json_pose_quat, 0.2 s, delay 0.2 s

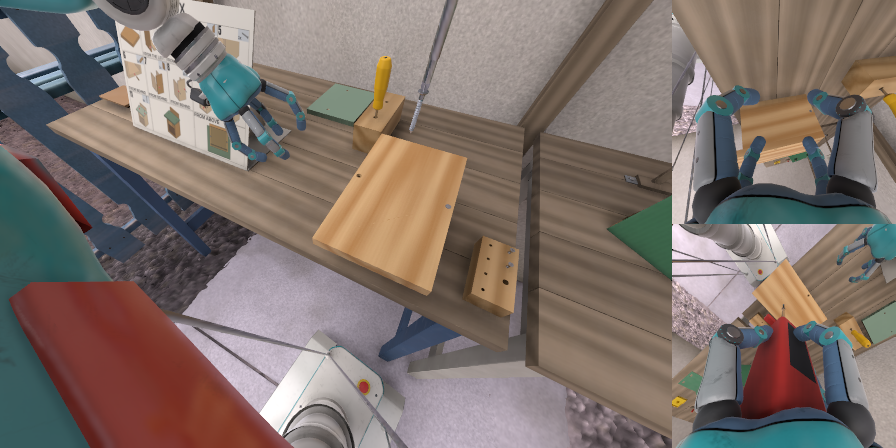R 316 89 1288, 0 2 -100, 97 22 0, 34, tips 0 -25 122, 22 0 122, 0 23 122, -25 0 122. L 353 311 997, 31 -41 -86, 62 77 -14, 70, tips 0 42 123, 42 0 123, 0 -42 123, -42 0 123. Base. Head 35 55. Camera 135 42 1226, 47 33 -82, 57 -82 0
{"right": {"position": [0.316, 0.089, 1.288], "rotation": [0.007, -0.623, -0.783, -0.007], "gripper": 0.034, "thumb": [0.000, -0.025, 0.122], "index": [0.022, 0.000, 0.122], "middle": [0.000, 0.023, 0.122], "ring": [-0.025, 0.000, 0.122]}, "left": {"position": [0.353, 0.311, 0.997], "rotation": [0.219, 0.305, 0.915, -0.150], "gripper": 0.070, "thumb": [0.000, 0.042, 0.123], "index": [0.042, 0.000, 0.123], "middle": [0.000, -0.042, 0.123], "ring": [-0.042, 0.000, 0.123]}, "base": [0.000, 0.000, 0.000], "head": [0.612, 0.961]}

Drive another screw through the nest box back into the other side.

{"right": {"position": [0.314, 0.089, 1.289], "rotation": [0.008, -0.619, -0.785, -0.007], "gripper": 0.019, "thumb": [0.000, 0.015, 0.091], "index": [-0.025, 0.000, 0.073], "middle": [0.000, -0.025, 0.073], "ring": [0.024, 0.000, 0.072]}, "left": {"position": [0.352, 0.312, 0.997], "index": [0.043, 0.000, 0.123], "middle": [0.000, -0.041, 0.123], "ring": [-0.043, 0.000, 0.123]}, "base": [-0.009, -0.005, 0.089]}
